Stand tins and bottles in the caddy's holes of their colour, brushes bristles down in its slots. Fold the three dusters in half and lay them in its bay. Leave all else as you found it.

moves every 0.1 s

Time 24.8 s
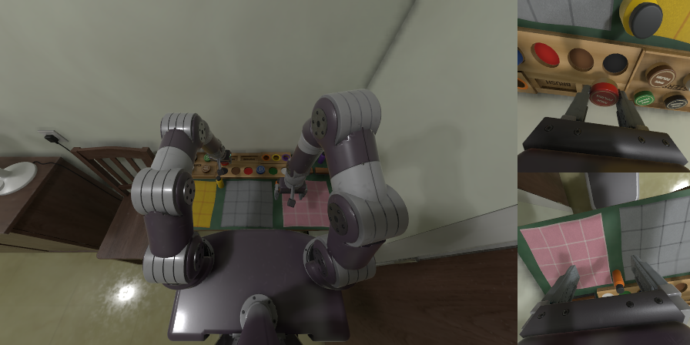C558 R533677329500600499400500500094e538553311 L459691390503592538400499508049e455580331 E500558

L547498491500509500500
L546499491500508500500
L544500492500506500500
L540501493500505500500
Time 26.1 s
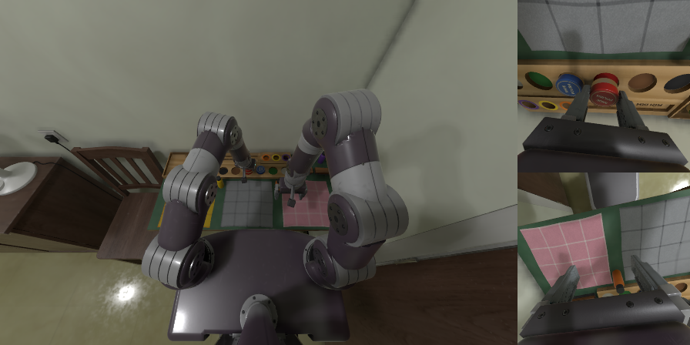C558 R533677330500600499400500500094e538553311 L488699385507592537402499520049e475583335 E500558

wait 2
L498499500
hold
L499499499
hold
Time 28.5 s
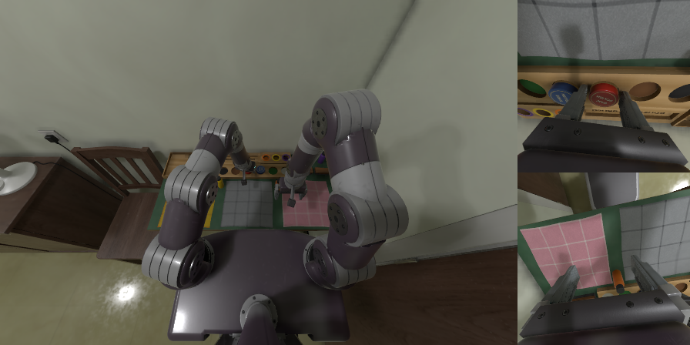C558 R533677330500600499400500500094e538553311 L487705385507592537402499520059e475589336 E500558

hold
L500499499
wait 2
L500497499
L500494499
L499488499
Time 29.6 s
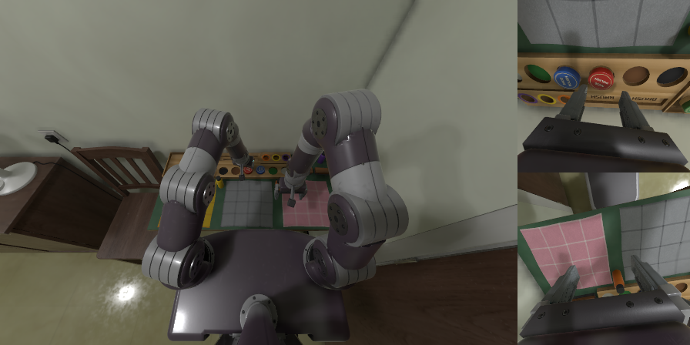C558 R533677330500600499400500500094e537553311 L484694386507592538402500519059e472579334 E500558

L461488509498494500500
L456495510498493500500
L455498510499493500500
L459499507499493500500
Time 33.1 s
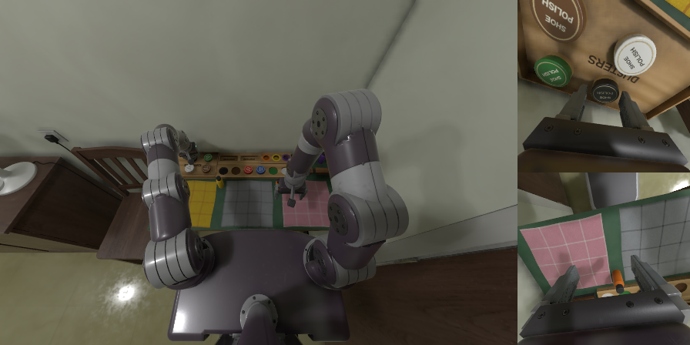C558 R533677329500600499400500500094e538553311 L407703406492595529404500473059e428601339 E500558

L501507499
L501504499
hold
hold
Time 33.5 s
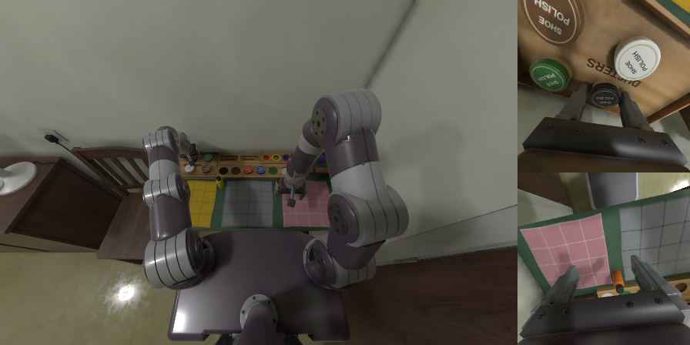C558 R533677329500600499400500500094e538553311 L407705406492595529404500473059e428604340 E500558

L500499499500500500496
hold
L501499499500500500496
L501498499
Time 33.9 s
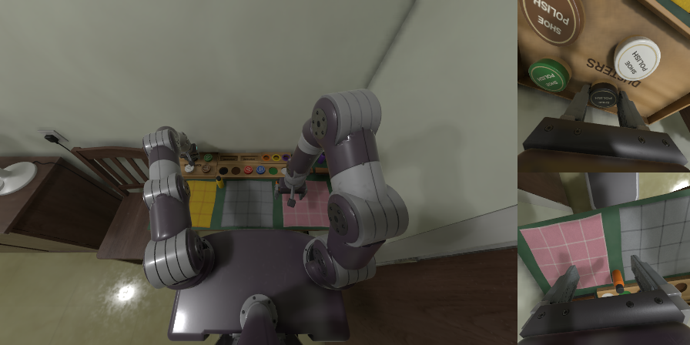C558 R533677329500600499400500500094e538553311 L407705406492595529404500473051e428604340 E500558

L501498499500500500496
hold
L501498499500500500496
hold
L500499499500500500496
L500499499
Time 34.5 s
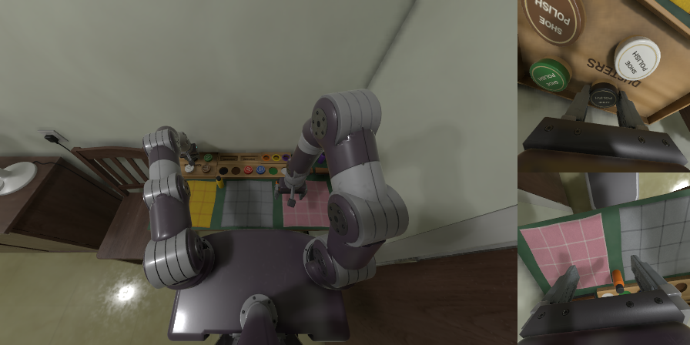C558 R533677329500600499400500500094e538553311 L407705406492596529404500473049e428604340 E500558

hold
hold
L501495499
L501490499
L502482499
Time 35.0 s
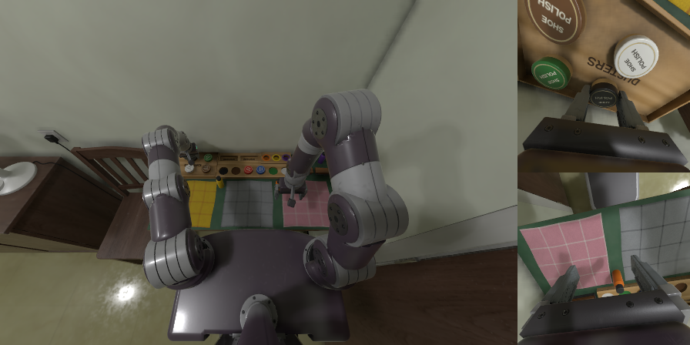C558 R533677329500600499400500500094e538553311 L407703406492595529404500473049e428602339 E500558

L505475497500498501500
L516473492500495501500
L528478487500493500500
L535487483500491500500
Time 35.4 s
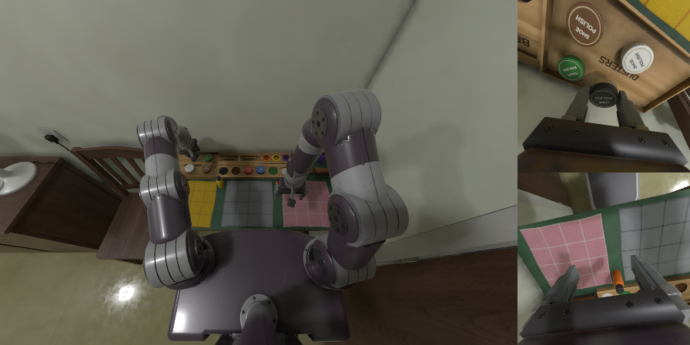C558 R533677329500600499400500500094e538553311 L413693403490595529406500467049e433590338 E500558

L539495481499489500500
L541499481499488500500
L541499481500488500500
L541499480500487500500
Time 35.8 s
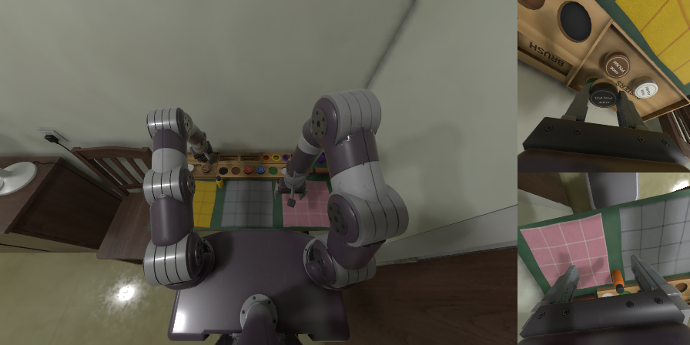C558 R533677329500600499400500500094e538553311 L431692395484595526413499451049e445582338 E500558

L540500480499488500500
L539501480499489500500
L537504482500491500500
L528511486500494500500
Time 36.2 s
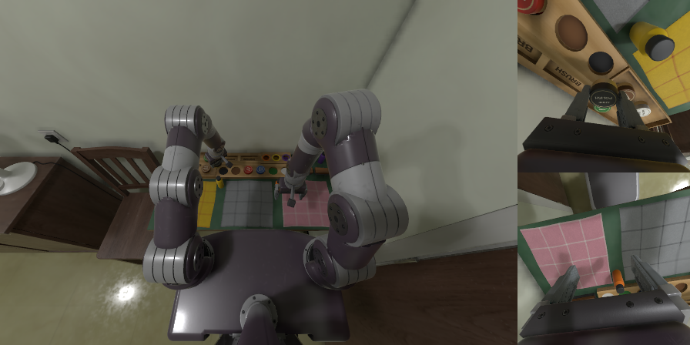C558 R533677329500600499400500500094e538553311 L446692388480595523421499439049e457579337 E500558

L518517490
L509515494
L503509498
L500503499
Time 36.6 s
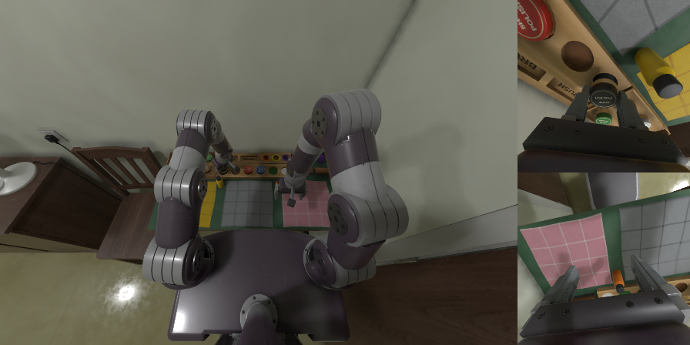C558 R533677329500600499400500500094e538553311 L453699385480595522423499436049e461584338 E500558

hold
hold
hold
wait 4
L499499499
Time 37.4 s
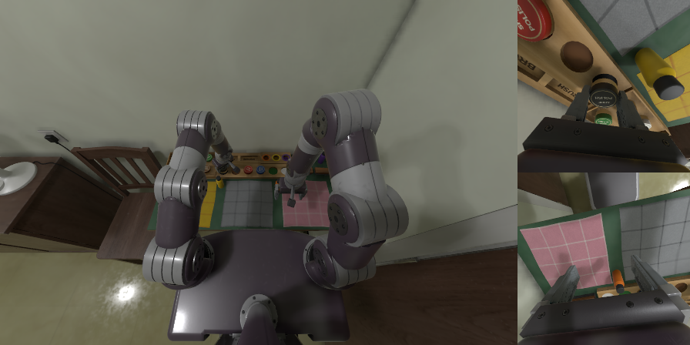C558 R533677329500600499400500500094e538553311 L453699385480595523423499436049e461584338 E500558

hold
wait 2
L500500499
L500501499
L500503499
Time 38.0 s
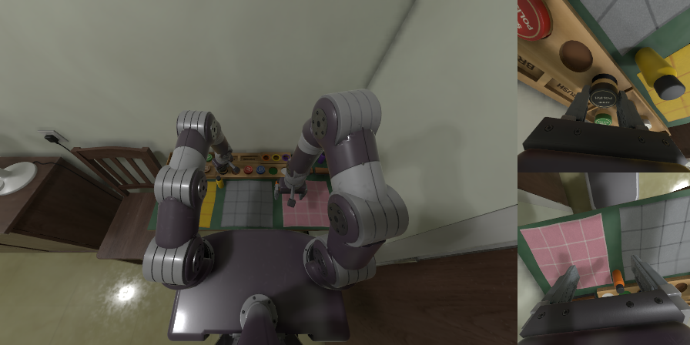C558 R533677329500600499400500500094e538553311 L452700385480595523423499436049e461584338 E500558

L499505499
L499506499
L500505500
L501505499
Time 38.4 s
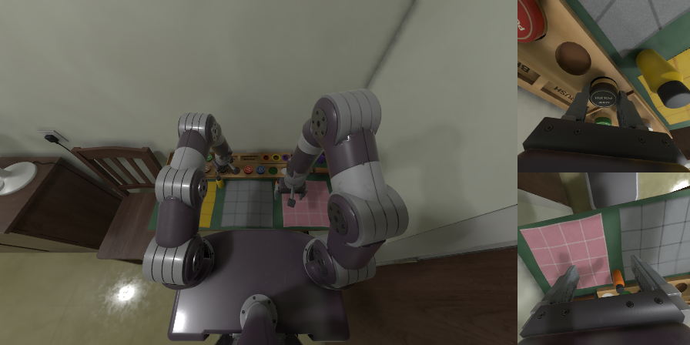C558 R533677329500600499400500500094e538553311 L452703385480595522423499436049e461587339 E500558

L501505499
L500503499
L500501499
L500500499
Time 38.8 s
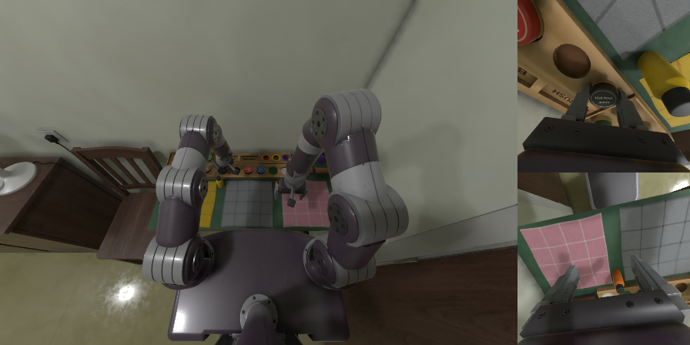C558 R533677329500600499400500500094e538553311 L452704385480595523423499436049e461588339 E500558

hold
hold
hold
L500499499500499500510
L500499499500499500507
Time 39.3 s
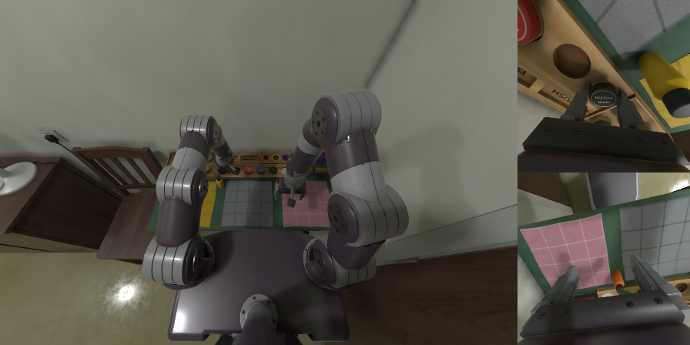C558 R533677329500600499400500500094e538553311 L452705385480595522424499435059e461589340 E500558

hold
hold
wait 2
L500496499
L500492499500501500500
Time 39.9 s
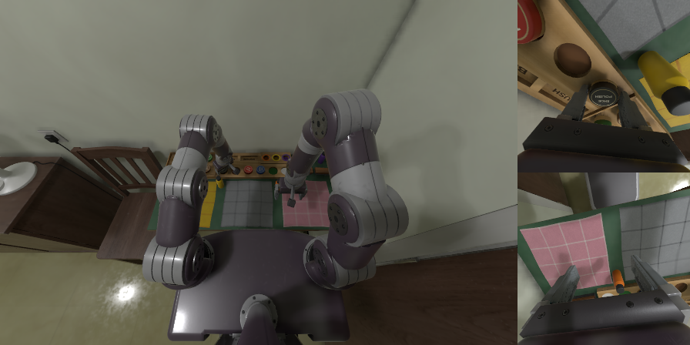C558 R533677329500600499400500500094e538553311 L452704385480595522424499436056e461588339 E500558

L500483499500502500500
L498476501500504500500
L492473506500508499500
L486475511499511499500
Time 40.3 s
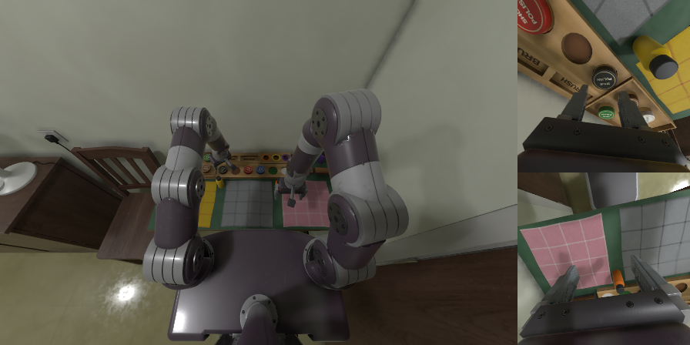C558 R533677330500600499400500500094e537553311 L450693387483595524418499443056e458581338 E500558

L479483517499514499500
L475492521499516499500
L473496523499517499500
L473497523499517499500
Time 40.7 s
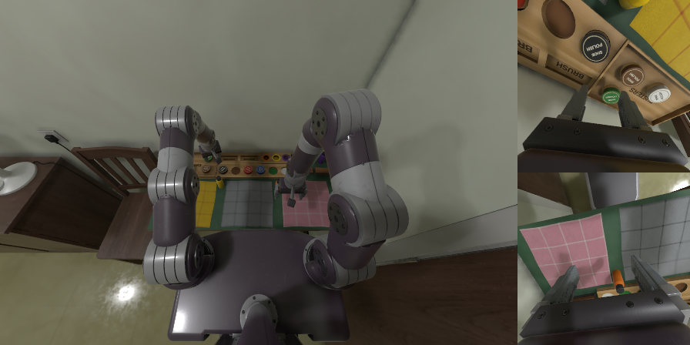C558 R533677329500600499400500500094e538553311 L439690397490596525407500464056e449580338 E500558

L474500521500516500500
L476503520500514500500
L481511515500510500500
L488517509500506500500
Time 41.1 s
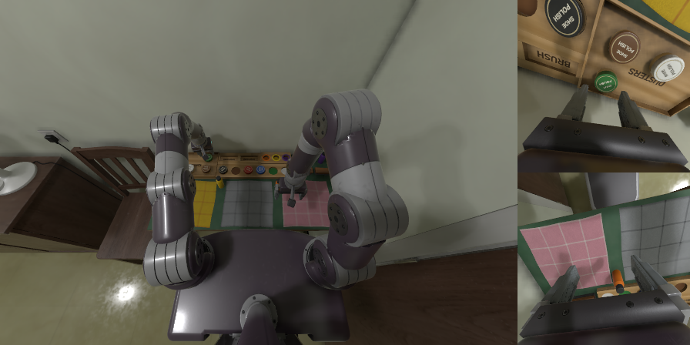C558 R533677329500600499400500500094e538553311 L429694405495597526402500481056e441589340 E500558

L495514504500503500500
L499508501
hold
L501500498
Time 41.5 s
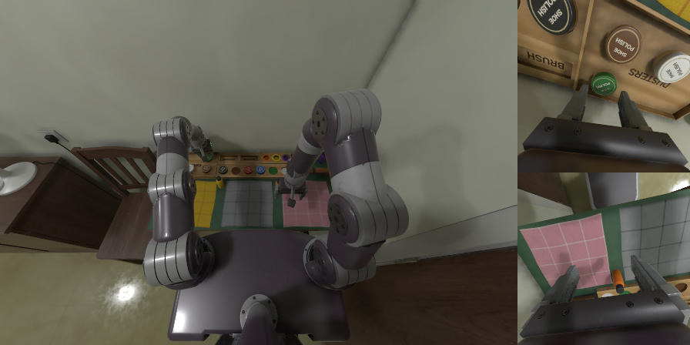C558 R533677329500600499400500500094e538553311 L428697406496597526402500483056e440594341 E500558

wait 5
L501498499
hold
hold
hold
L501501499
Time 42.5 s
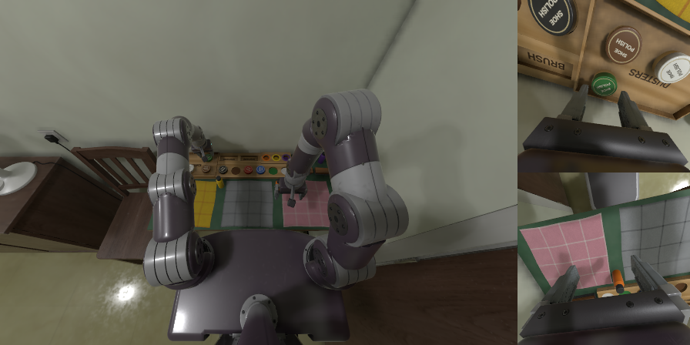C558 R533677329500600499400500500094e538553311 L428697406496596526401500483056e440594341 E500558

L501504499
L501507499
L501509499
L501510499
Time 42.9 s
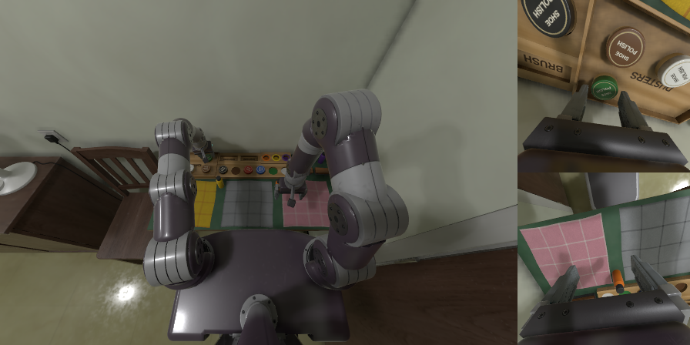C558 R533677329500600499400500500094e538553311 L429701406496597526401500483056e440597342 E500558

L501510499501499501500
L501508499
L500504499500500500500
L500501499
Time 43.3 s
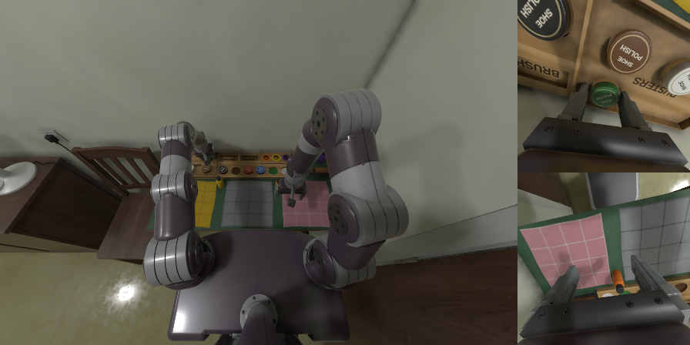C558 R533677329500600499400500500094e538553311 L429704406495596526402500482056e440600342 E500558

hold
hold
L500499499500500500496
hold
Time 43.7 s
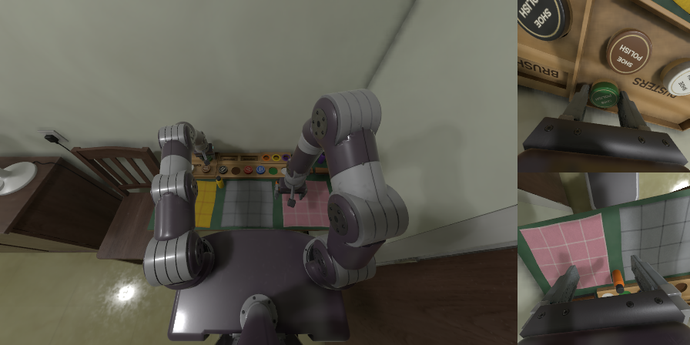C558 R533677329500600499400500500094e538553311 L429705406495596526402500482052e440600342 E500558

L501499499500500500496
hold
L501499499501500500496
hold
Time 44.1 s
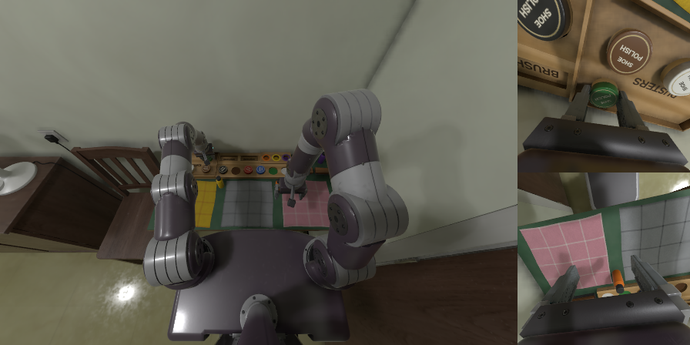C558 R533677329500600499400500500094e538553311 L429705406495596526402500482049e440600342 E500558

L500499499500500500496
hold
hold
L500497499
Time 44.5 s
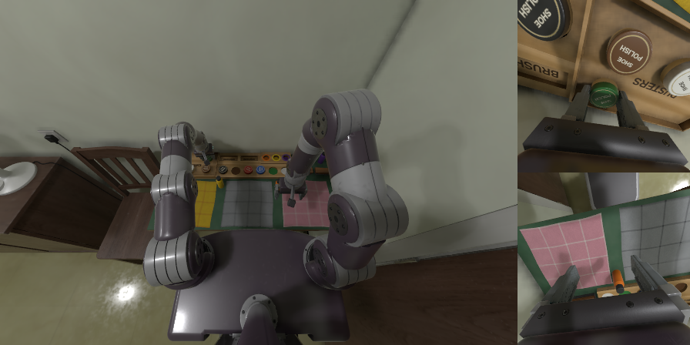C558 R533677329500600499400500500094e538553311 L429705406495596526402500482049e440600342 E500558

L500495499
L501489499
L501484499
L504477499
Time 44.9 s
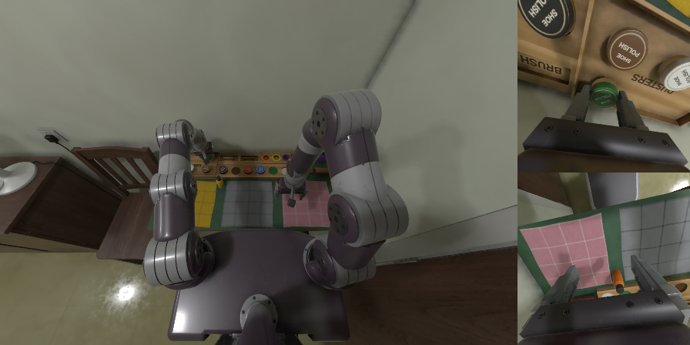C558 R533677329500600499400500500094e538553311 L429701406495596526402500482049e440597342 E500558

L510474497500501500500
L521478494500504500500
L532486492500505500500
L540493491499506500500
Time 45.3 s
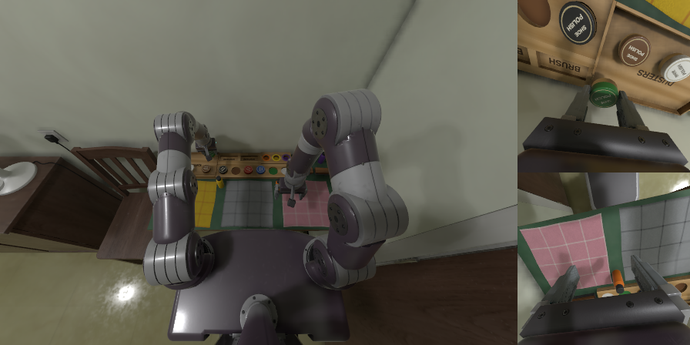C558 R533677329500600499400500500094e538553311 L438692404496596527401500486049e445587340 E500558

L544497490499508500500
L545498490500509500500
L545499489500510500500
L544499489500510500500
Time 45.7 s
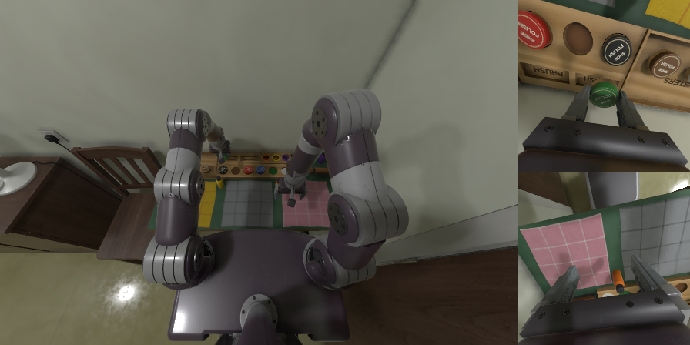C558 R533677329500600499400500500094e538553311 L457692400499596527400499500049e456583339 E500558

L544499489500511499500
L545499490500511499500
L544499490500511500500
L543499489500511500500
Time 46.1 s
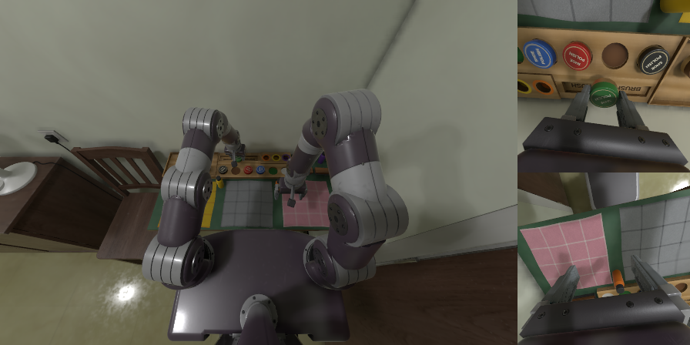C558 R533677329500600499400500500094e538553311 L477692395503596527401499516049e467582338 E500558

L544499489500511499500
L545499490500510499500
L544499490500510500500
L543499489500509500500
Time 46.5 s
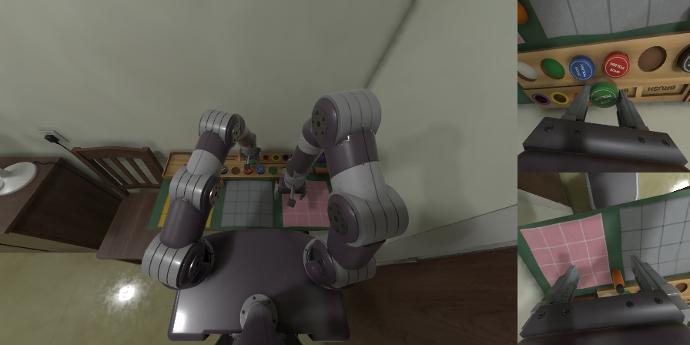C558 R533677329500600499400500500094e538553311 L494692392507596526405499530049e478582335 E500558

L543500489500508500500
L542500490500507499500
L540501491500506499500
L532505492500504499500
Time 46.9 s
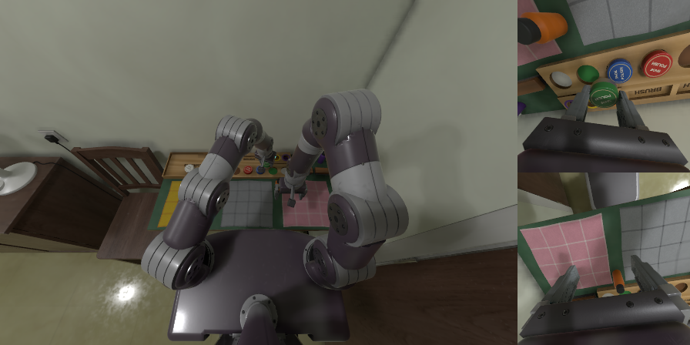C558 R533677329500600499400500500094e537553311 L513692387510596525409499541049e488585332 E500558

L524511494
L514513496500501500500
L505513497
L501509498
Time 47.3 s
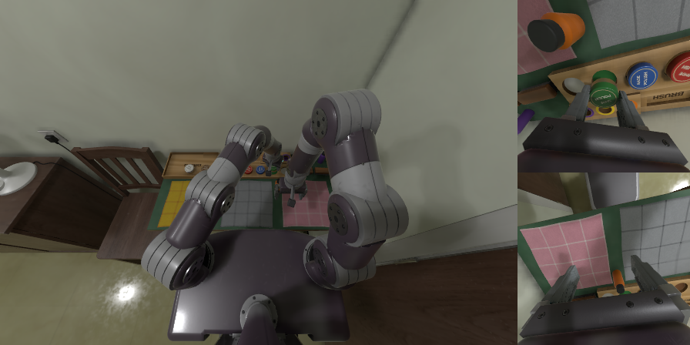C558 R533677330500600499400500500094e537553311 L522698385510597524410499544049e492591331 E500558

L500505499
hold
hold
hold
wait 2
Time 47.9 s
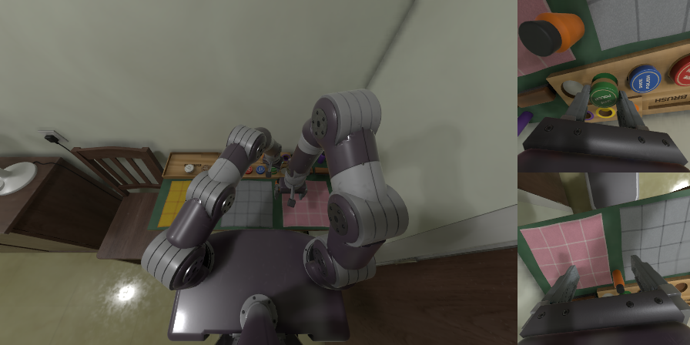C558 R533677330500600499400500500094e537553311 L522700385511596524410499544049e493592332 E500558

L498499499
hold
hold
hold
L499500499
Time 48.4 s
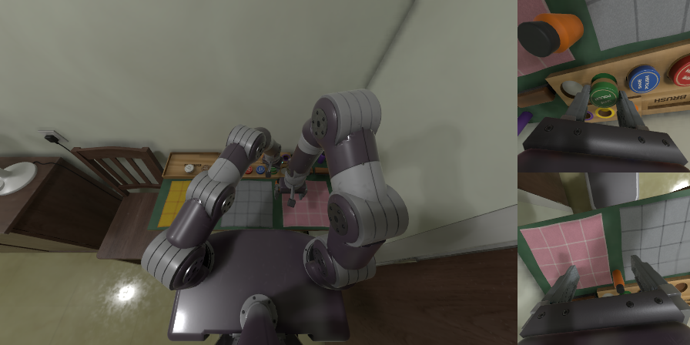C558 R533677330500600499400500500094e537553311 L522700385511596524410499544049e493592332 E500558

L499501499
L499502499
L499504499
L499505499
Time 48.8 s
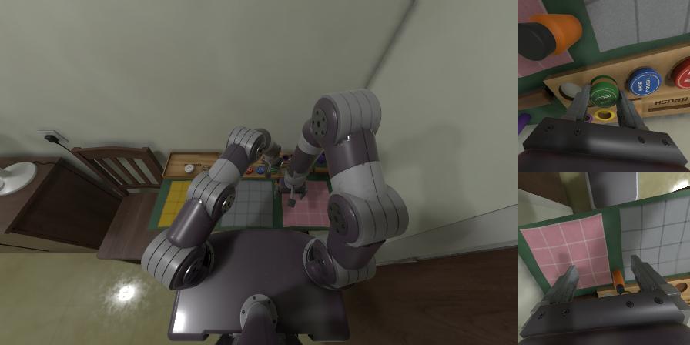C558 R533677330500600499400500500094e537553311 L522702385511597524410499544049e493593332 E500558

L500505499
L500505499
L499505499
L499503499
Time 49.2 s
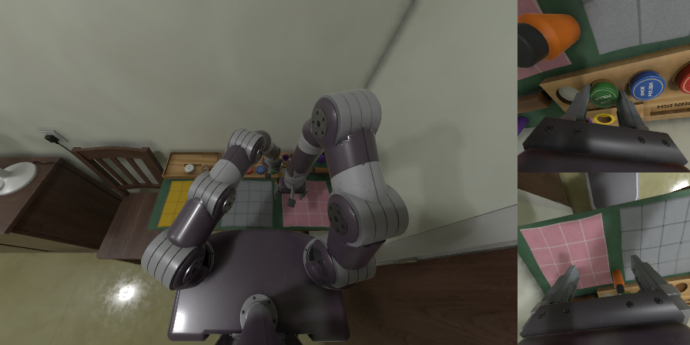C558 R533677329500600499400500500094e537553311 L522704385511596524410499544049e493596332 E500558

L500501499
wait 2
L499499499
hold
L499499499500500500510
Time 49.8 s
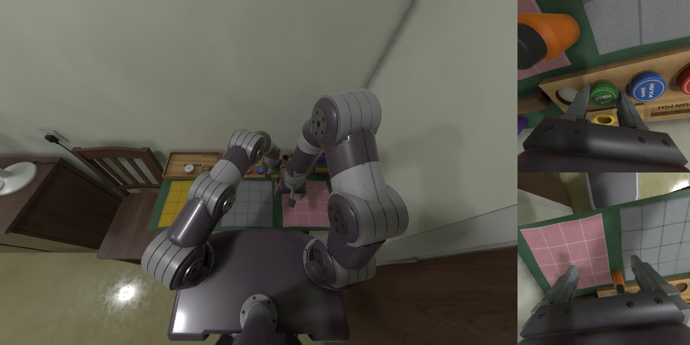C558 R533677330500600499400500500094e537553311 L522705385511596524410499544049e493596332 E500558

L499499499500500500508
hold
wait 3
L500497499
L500494499
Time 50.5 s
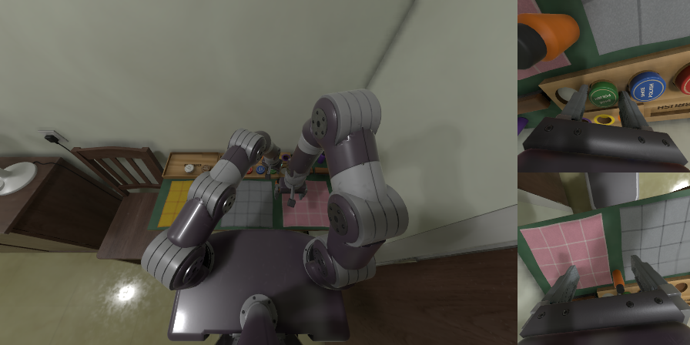C558 R533677330500600499400500500094e537553311 L522704385511596524410499544057e493596332 E500558

L500488499
L498483499
L493477499500499500500
L487472500500498500500
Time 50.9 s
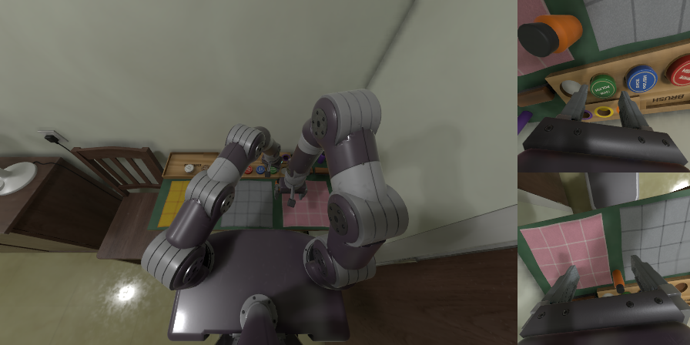C558 R533677329500600499400500500094e537553311 L521697385511596524410499543057e492590331 E500558

L474477500500496500500
L462486500499494500500
R499499499 L455493500499493500500
L453497500499492500500
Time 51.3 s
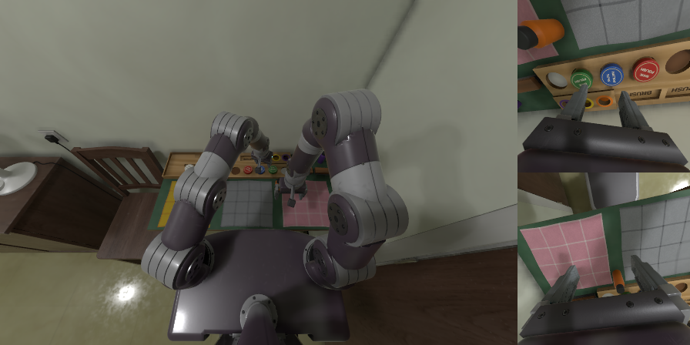C558 R533677330500600499400500500094e537553311 L506691385509597524407500536057e483581332 E500558

L452498500499490500500
L451498500499489500500
L451499500499489501500
L452499500499489501500
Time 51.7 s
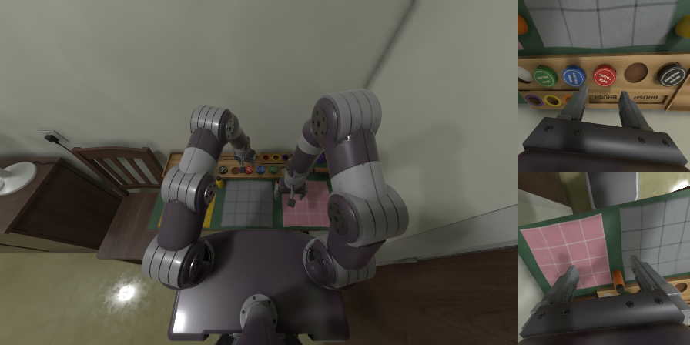C558 R533677329500600499400500500094e538553311 L487690386506597524403501523057e471577334 E500558

L453499500499489500500
L452499500499489500500
L452498500499489501500
L452498500499489501500
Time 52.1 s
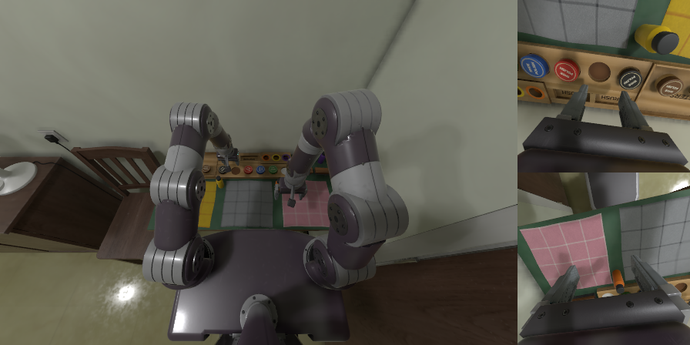C558 R533677329500600499400500500094e538553311 L464690386502597523400501504057e459576335 E500558

L452498500499490501500
L452499500499491501500
L454499500499492500500
L456500500499494500500
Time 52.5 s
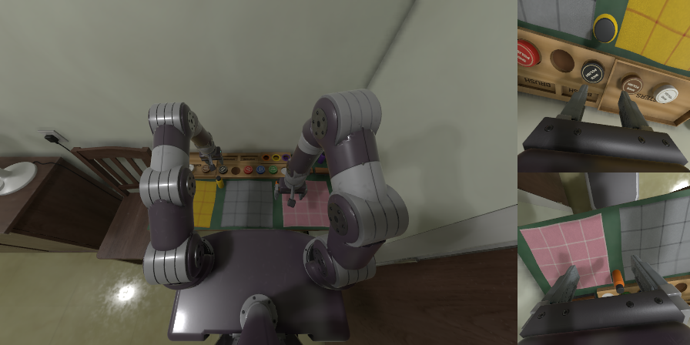C558 R533677329500600499400500500094e538553311 L443690387499598521400501490057e447576335 E500558

L462505500500496501500
L470510500500497501500
L481514499
L491514500
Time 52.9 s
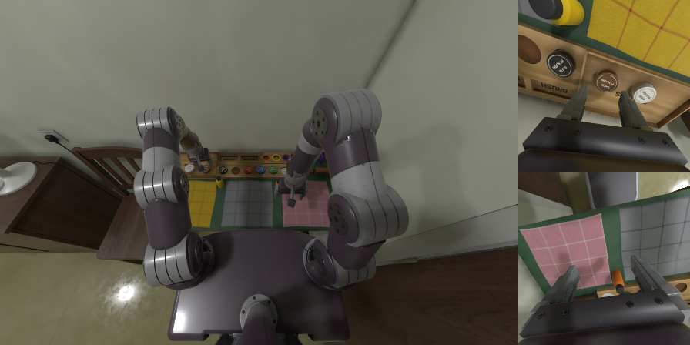C558 R533677329500600499400500500094e538553311 L429694387498598520401501486057e439581336 E500558

L498510499
L500505499
L501501499
hold
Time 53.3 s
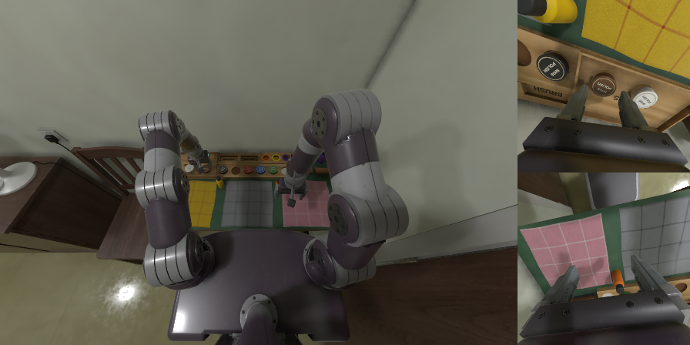C558 R533677329500600499400500500094e538553311 L428698387497598521401500486057e438584337 E500558

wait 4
L501499499
L502499499
hold
hold
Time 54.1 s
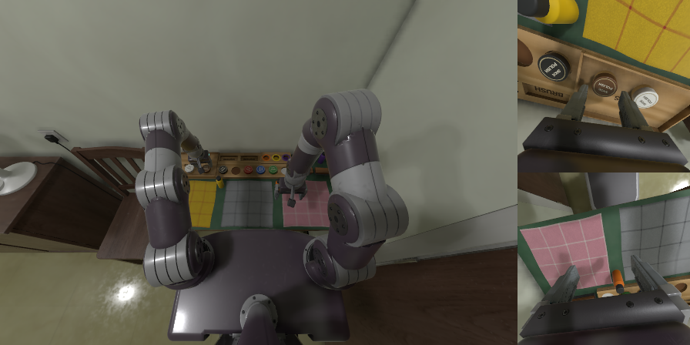C558 R533677329500600499400500500094e538553311 L429698387497598521401500486057e438584337 E500558

hold
L500501499
L501504499
L501507499501500500500
L501510499501500501500
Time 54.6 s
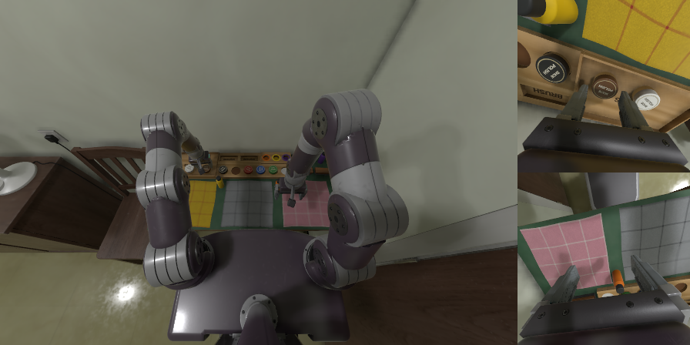C558 R533677329500600499400500500094e538553311 L429700387497598521401500486057e438585338 E500558

L501511498
L501510499
L500507499
L500505499
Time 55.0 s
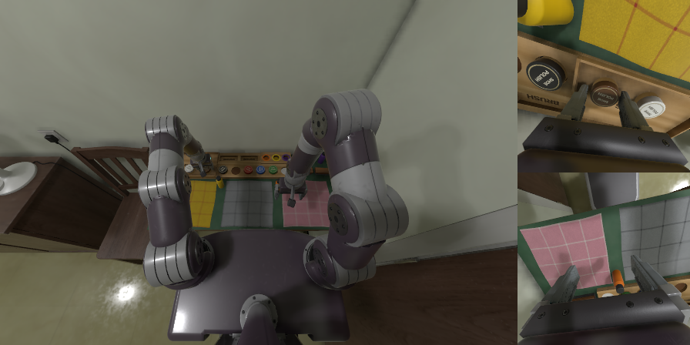C558 R533677329500600499400500500094e538553311 L429704387496598521401499486057e438589339 E500558

L500502499
hold
hold
L501499499500500500496
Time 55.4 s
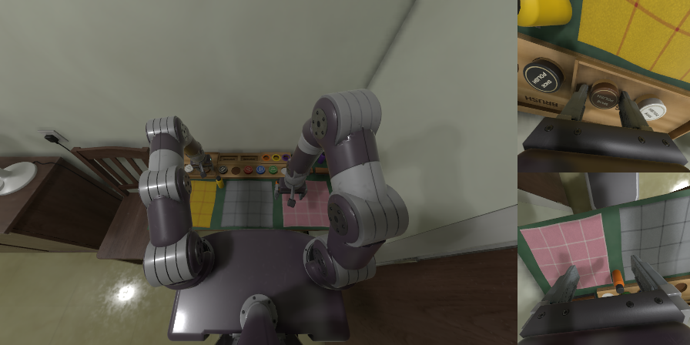C558 R533677329500600499400500500094e538553311 L429705387496598521401500486057e438590339 E500558

hold
L500499500500500500496
hold
L500498499501500500496
